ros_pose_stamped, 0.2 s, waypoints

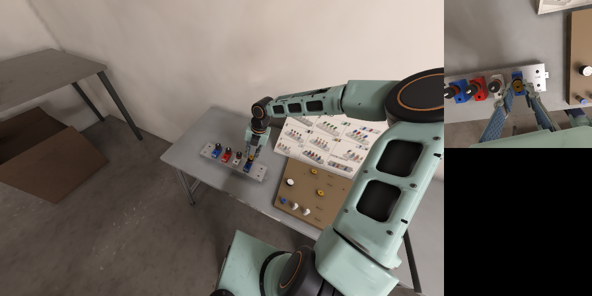R 463 210 98, 0 0 -100, 3 -100 0, 24. Base. Head 24 50. Camera -10 166 695, 59 26 -77, 40 -92 0
pose: {position: {x: 0.4627, y: 0.2101, z: 0.0982}, orientation: {x: -1.000, y: -0.017, z: 0.000, w: 0.002}}
gripper: {position: 0.0242}
base: {forward: 0.0000, left: 0.0000, turn_left: 0.000}
head: {pan: 0.413, tilt: 0.874}

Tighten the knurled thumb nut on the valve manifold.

pose: {position: {x: 0.4629, y: 0.2089, z: 0.0984}, orientation: {x: -0.974, y: 0.225, z: -0.001, w: 0.002}}
gripper: {position: 0.0163}
base: {forward: -0.0001, left: -0.0002, turn_left: 0.000}
